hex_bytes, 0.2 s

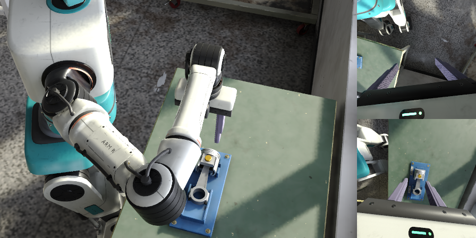R 60 907 640, 1 100 1, 96 -1 -28, 60. L -8 809 1136, 0 100 0, -17 0 99, 128. Base. Camera 1082, 0 80 60, 100 0 0

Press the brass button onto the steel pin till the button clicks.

80F7DE78B800800800874800800800800800800000800800800
